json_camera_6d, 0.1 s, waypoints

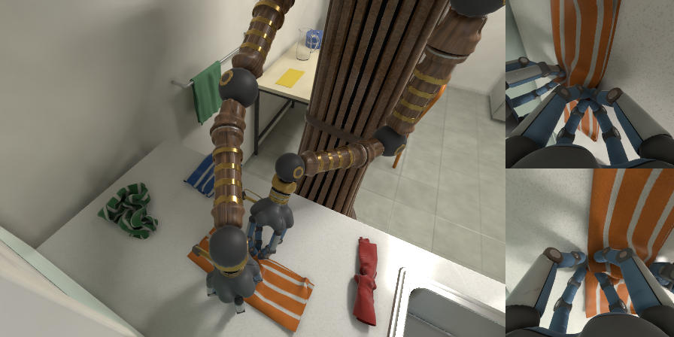R -48 345 726, 0 67 75, 96 -20 17, 32, tips 0 -24 179, 25 0 179, 0 27 179, -23 0 179. L 20 255 787, -30 92 27, -33 -36 87, 3, tips 0 9 179, 12 1 178, -2 -14 177, -10 -3 179. Camera 1701, 0 -67 -75
{"right": {"position": [-0.048, 0.345, 0.726], "rotation": [-0.263, -0.720, 0.642, 0.965, -0.197, 0.174], "gripper": 0.032, "thumb": [0.000, -0.024, 0.179], "index": [0.025, 0.000, 0.179], "middle": [0.000, 0.027, 0.179], "ring": [-0.023, 0.000, 0.179]}, "left": {"position": [0.020, 0.255, 0.787], "rotation": [-0.898, -0.172, -0.405, -0.326, -0.359, 0.875], "gripper": 0.003, "thumb": [0.000, 0.009, 0.179], "index": [0.012, 0.001, 0.178], "middle": [-0.002, -0.014, 0.177], "ring": [-0.010, -0.003, 0.179]}}

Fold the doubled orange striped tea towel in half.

{"right": {"position": [-0.047, 0.342, 0.729], "rotation": [-0.249, -0.722, 0.645, 0.969, -0.186, 0.165], "gripper": 0.019, "thumb": [0.000, -0.017, 0.179], "index": [0.018, 0.000, 0.179], "middle": [0.000, 0.021, 0.179], "ring": [-0.014, 0.000, 0.178]}, "left": {"position": [0.020, 0.255, 0.787], "rotation": [-0.899, -0.165, -0.406, -0.325, -0.368, 0.871], "gripper": 0.000, "thumb": [0.000, -0.007, 0.169], "index": [-0.008, 0.000, 0.165], "middle": [0.000, 0.005, 0.165], "ring": [0.012, 0.000, 0.164]}}
